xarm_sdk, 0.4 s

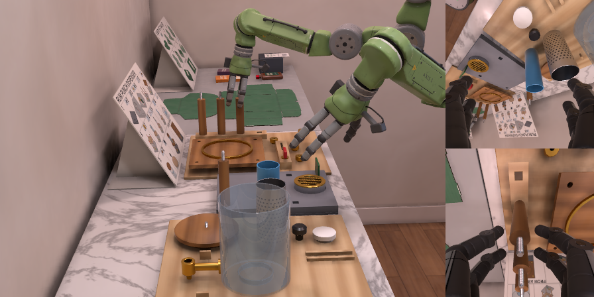R 575 -436 140, 20 -4 -98, 18 98 0, 42, tips 18 -29 147, 18 29 147, -18 28 147, -18 -29 146. L 512 272 242, 33 -47 -82, 82 57 0, 126, tips 18 74 146, 18 -74 147, -18 -74 147, -18 74 146. Base. Camera 914 1474 697, -14 -93 -35, -99 17 -4
right.set_servo_cartesian([575.3, -436.1, 140.5, -179.9, 11.9, 169.8])
right.set_gripper_position(284)
right.move_thumb(18.4, -29.2, 146.9)
right.move_index(18.4, 28.9, 147.1)
right.move_middle(-18.4, 28.4, 146.7)
right.move_ring(-18.4, -28.6, 146.4)
left.set_servo_cartesian([512.4, 272.0, 241.9, 179.9, 34.9, 124.6])
left.set_gripper_position(850)
left.move_thumb(18.3, 74.0, 146.2)
left.move_index(18.4, -74.1, 146.8)
left.move_middle(-18.4, -74.0, 146.8)
left.move_ring(-18.4, 73.7, 146.5)
base.move(0.0, 0.0, 0.0)

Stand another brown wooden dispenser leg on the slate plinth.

right.set_servo_cartesian([575.3, -436.3, 137.1, -179.9, 11.9, 169.8])
right.set_gripper_position(275)
right.move_thumb(18.4, -27.8, 146.9)
right.move_index(18.4, 26.8, 147.1)
right.move_middle(-18.4, 27.1, 146.7)
right.move_ring(-18.4, -27.7, 146.5)
left.set_servo_cartesian([512.3, 272.0, 242.0, 179.9, 34.9, 124.6])
left.move_thumb(18.3, 73.1, 146.7)
left.move_index(18.4, -74.0, 147.0)
left.move_middle(-18.4, -73.9, 146.9)
left.move_ring(-18.4, 73.8, 146.5)
base.move(0.1, 0.0, 0.0)
